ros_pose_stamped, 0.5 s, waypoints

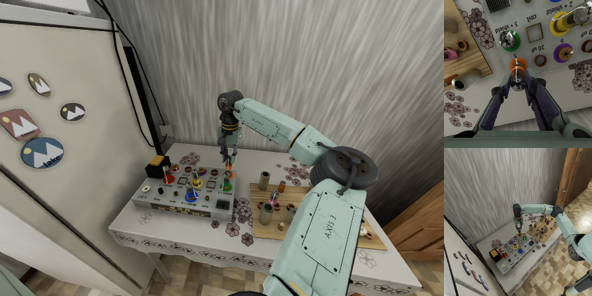R 708 210 158, 0 -1 -100, 5 100 -1, 27. Base. Head 24 35. Camera 237 36 566, 75 33 -58, 40 -91 0
pose: {position: {x: 0.7082, y: 0.2104, z: 0.1579}, orientation: {x: -0.024, y: -1.000, z: 0.004, w: 0.002}}
gripper: {position: 0.0268}
base: {forward: 0.0000, left: 0.0000, turn_left: 0.000}
head: {pan: 0.415, tilt: 0.615}

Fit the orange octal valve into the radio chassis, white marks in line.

pose: {position: {x: 0.7081, y: 0.2124, z: 0.1482}, orientation: {x: 0.011, y: -1.000, z: 0.000, w: 0.000}}
gripper: {position: 0.0171}
base: {forward: 0.0001, left: 0.0001, turn_left: 0.000}
